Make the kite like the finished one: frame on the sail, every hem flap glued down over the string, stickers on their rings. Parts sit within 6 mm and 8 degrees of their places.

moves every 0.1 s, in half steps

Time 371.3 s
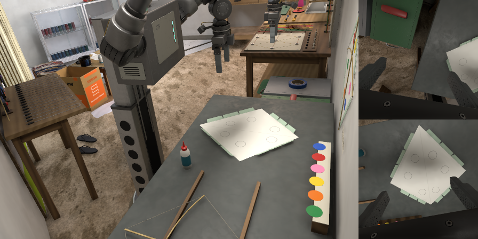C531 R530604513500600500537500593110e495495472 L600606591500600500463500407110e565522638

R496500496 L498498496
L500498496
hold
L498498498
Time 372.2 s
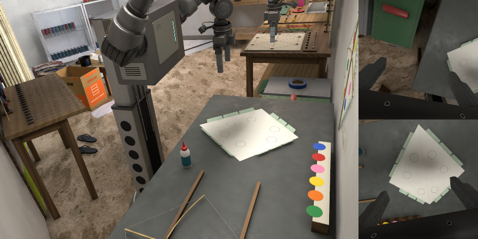C531 R530604513500600500536500593110e497495473 L600606591500600500464500407110e564522639

R498504488500514500500 B500500500
R495508474500532500500
R492514454500554500500
R492520436500572500500
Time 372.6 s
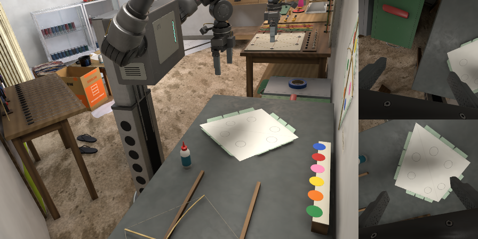C531 R530605508500600500554500584110e497496468 L600606591500600500464500407110e564522639

R487526420500590500500
R485528412500602500500e491536410
R483530407500610500500e490552392
R483530405500614500494e482558393
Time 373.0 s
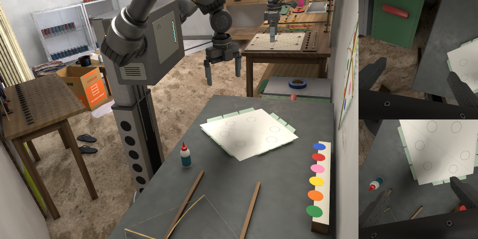C531 R527611491500600500596500529110e495503450 L600606591500600500464500407110e564522639

R481530407500612500500e475558399
R479530409498612500486e469556407
R479528409498612500500e461560409
R479528407498612500492e453560414
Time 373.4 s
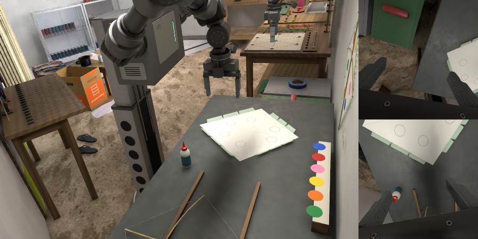C531 R523617472500600500588500452096e489515430 L600606591500600500464500407110e564522639

R477530407500612500500e447558422
R477530407500612500492e444562426
R475528409500612500500
R473528409498612500493
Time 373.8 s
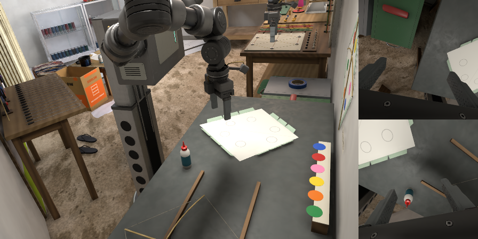C531 R518623453500600501526501403080e477528414 L600606591500600500464500407110e564522639

R471528409498612500500
R469528413500610500492
R467528411500612500500e433534466
R465526411498612502492
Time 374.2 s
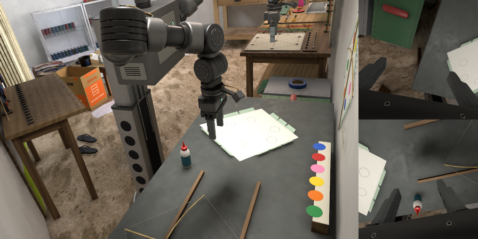C531 R512628436500600501458501409065e463536405 L600606591500600500464500407110e564522639

R461526411498612502500
R459526413498612500492
R457526415498612500500e433534480
R453526416500614500492e431534484
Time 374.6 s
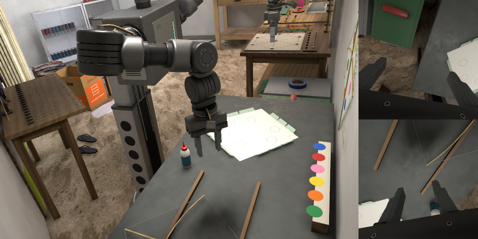C531 R503634416500600500403500477049e449544400 L600606591500600500464500407110e564522639

R449524418500612500500e434534488
R445524420498612500493
R445522424498610500500
R441526424498610500500
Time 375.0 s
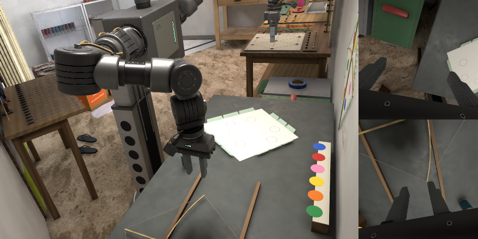C531 R494639401500600500411500545034e435552398 L600606591500600500464500407110e564522639

R441528424500612500500
R444532426500612500500
R446536428500612502500
R446540430498610502500
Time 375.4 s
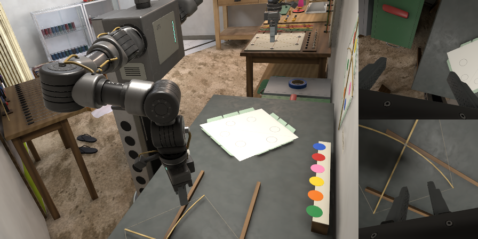C531 R480646384500600501480499598034e425560398 L600606591500600500464500407110e564522639

R454542441498596500500
R462546453498582500500
R475548467500554500500
R483550479500530500500e504518500 Le500500502
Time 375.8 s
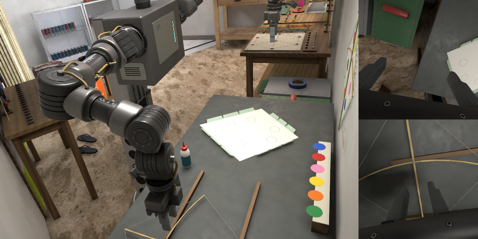C531 R472656374500600501537500593034e422564398 L600606591500600500464500407110e564522639

R492532490498512500500
R496512496
hold
hold
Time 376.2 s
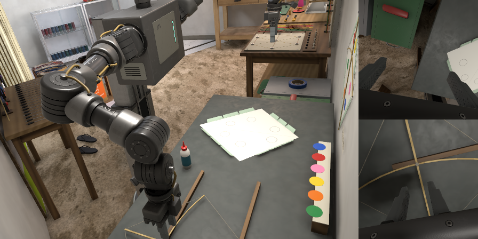C531 R471660372500600500542500591034e422566398 L600606591500600500464500407110e565522639

hold
hold
R506522498
R512546498
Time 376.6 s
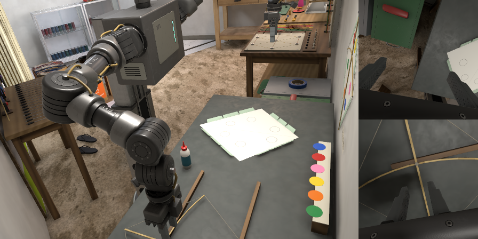C531 R472662372500600500542500591034e423566398 L600606591500600500464500407110e565522639

R518566495
R520572495e542528497 Le500500500
R512564498e530530499
R504548500500500498466e518528497
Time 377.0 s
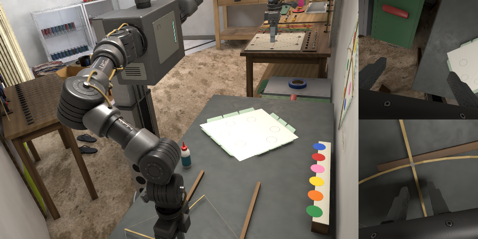C531 R475676371499600500542500591034e431570397 L600606591500600500464500407110e565522639

R500524500500500498500
R498508500
hold
hold
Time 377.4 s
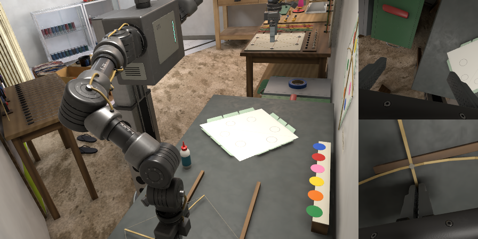C531 R475678371500600500542500591004e432572397 L600606591500600500464500407110e565522639

hold
hold
hold
R500474502
R502446504500498500500
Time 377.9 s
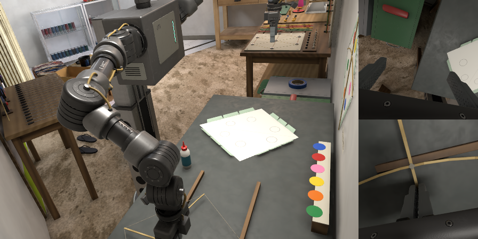C531 R475675371500600500542500591004e431572397 L600606590500600500464500407110e565522639

R506416512500496500500
R513400520500492500500
R523390537500484502500
R532392557502474502500
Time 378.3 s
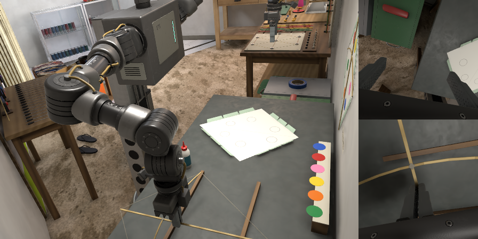C531 R477657375501600500537500593004e425567398 L600606591500600500464500407110e565522639

R547406579502458502500
R555426594500444502500e526468497
R561452604500432500500e546460498
R566470610502426500500e560456498
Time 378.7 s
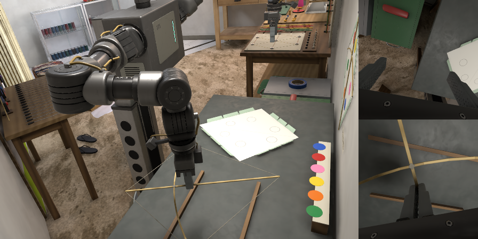C531 R488642393500600499501501600004e430560398 L600606591500600500464500407110e565522639

R564486612502422502500e574464500
R564494612502420502500e586470503
R562500610502418500500e590472509
R564502610502418500500
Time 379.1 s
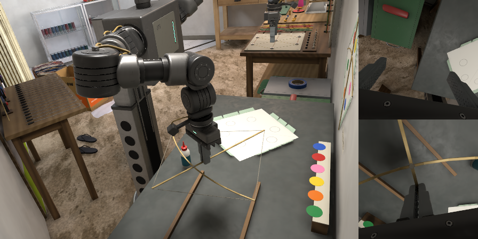C531 R502640418500600500442500581004e446554398 L600606591500600500464500407110e565522639

R562502608502420500500
R564502610502420500500
R564502608500420500500
R564500608500420500500e616484544
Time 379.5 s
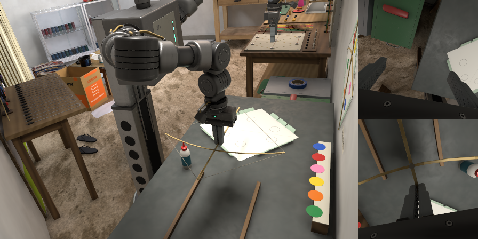C531 R516640440500600499407500537004e469550404 L600606591500600500464500407110e564522639

R564498610502420500500e614480554
R564498610502422500500e610482562
R564498612500422498500e608488572
R564498612500422498500e603490579
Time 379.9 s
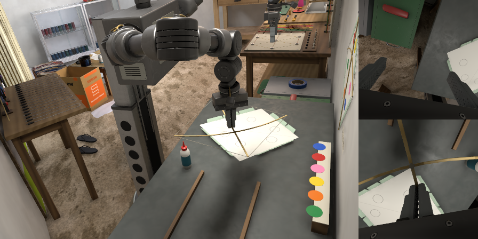C531 R529640463500600499402500481004e492547417 L600606591500600500464500407110e565522639

R566498612500422500500e597490585
R566502614502422500500e591496593
R566512612500424500500e585504599
R566522612500428498500e580510605
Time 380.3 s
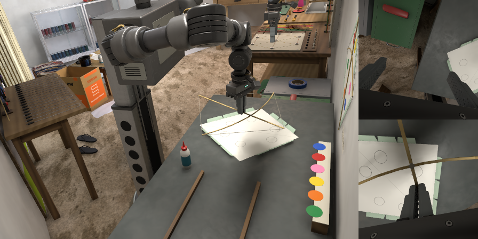C531 R543641486499600500427499432004e512546436 L600606591500600500464500407110e565522639

R562542606500436498500
R555564596502446500500
R544590575502462500500
R534606553500478498500e536588563
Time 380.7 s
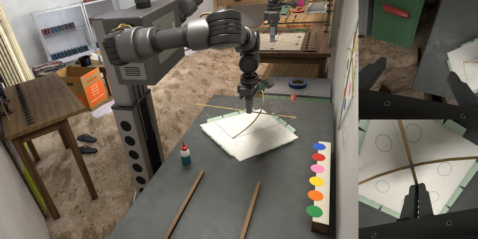C531 R553656504499600500454500411004e525555457 L600606591500600500464500407110e564522639

R521602531500488498500
R511590518500494498500
R504576506
R502564502500500498500
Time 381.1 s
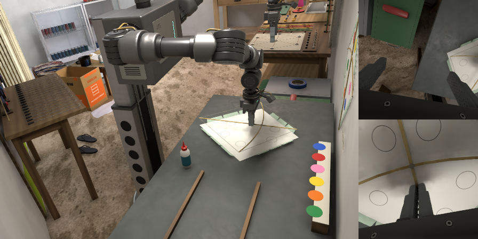C531 R555674508500600500458500409004e529570464 L600606591500600500464500407110e565521639

R502538500
hold
hold
hold
hold
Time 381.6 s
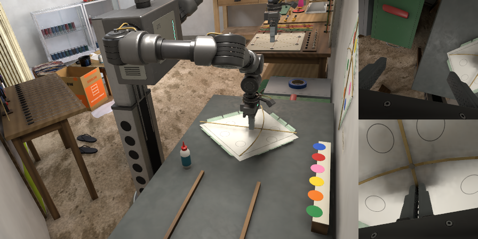C531 R556677508500600500458500409004e529574465 L600606591500600500464500407110e565521639

R502510496
R504520496
R502522496
R500518498
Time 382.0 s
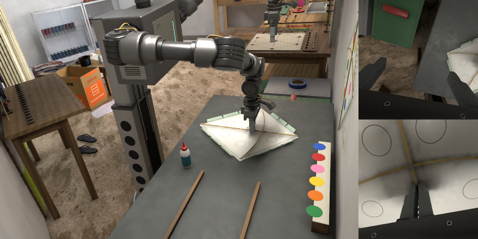C531 R556680508500600500458500409004e529576465 L600606591500600500464500407110e565521639

R500510500
hold
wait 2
R500500500
R500498500500500500513
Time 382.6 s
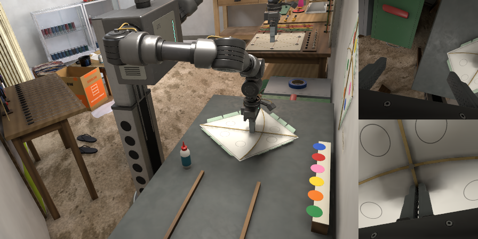C531 R556681508500600500458500409004e529577465 L600606591500600500464500407110e565521639

hold
hold
hold
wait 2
R496476498
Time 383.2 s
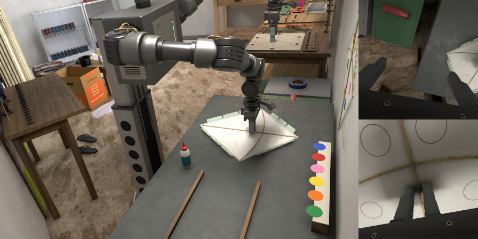C531 R556681508500600500458500409017e529577465 L600606591500600500464500407110e565521639

R492450492502500502508
R475424479502500504500
R455414463502502508522
R434420444504502512500e467438423
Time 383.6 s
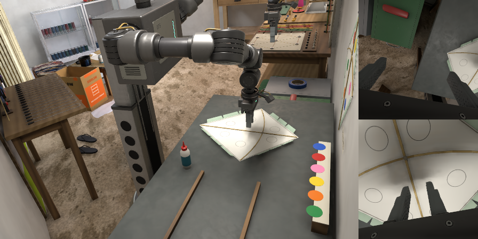C531 R551667504498600501457500410037e527567457 L600606591500600500464500407110e565521639

R420436431507502516514e457444411
R407456421507504518500
R403466417507504520511
R401476417509500522500
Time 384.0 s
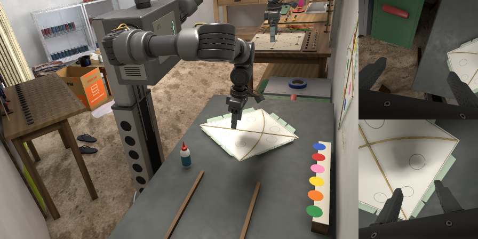C531 R534657489487599506455499411062e516559439 L600606591500600500464500407110e564522639

R401476415509496524513
R399476413509488526500
R401474413509480526500
R405470415511470530500e444472454
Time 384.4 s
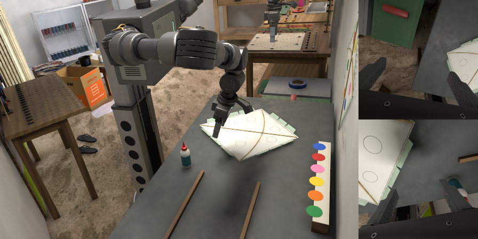C531 R516652474473596510460498408075e501556422 L600606591500600500464500407110e564522639

R413468421511462532500
R436470438509464528500
R459478459507470520500
R479490479502482512500
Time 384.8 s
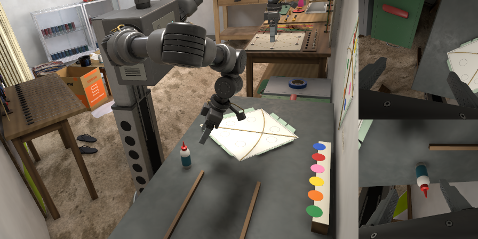C531 R501646459454588508483500401075e496551418 L600606591500600500464500407110e564522639

R492496490
R498500498
hold
hold
R482520503502500512500
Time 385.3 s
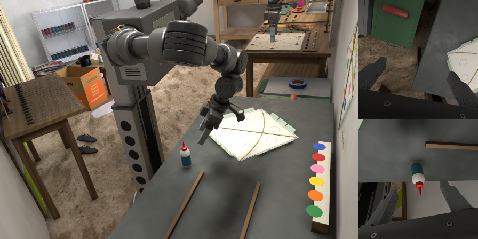C531 R499646458450587506489500401075e497551419 L600606591500600500464500407110e564522639

R464540507503500524500
R448560510503500536500
R442568512503500540500
R438572512505500542500
